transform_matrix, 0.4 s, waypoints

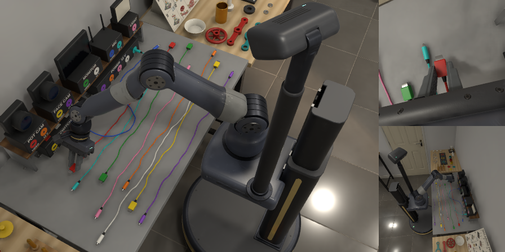R 564 366 51, 2 50 -86, 100 -5 0, 20. Base. Camera -123 783 1320, 26 -50 -83, -88 -47 0
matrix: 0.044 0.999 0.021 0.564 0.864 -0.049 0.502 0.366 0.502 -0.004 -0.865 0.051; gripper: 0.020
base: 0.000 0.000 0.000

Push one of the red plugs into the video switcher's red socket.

matrix: 0.341 0.920 0.190 0.570 0.796 -0.391 0.462 0.347 0.500 -0.006 -0.866 0.089; gripper: 0.000
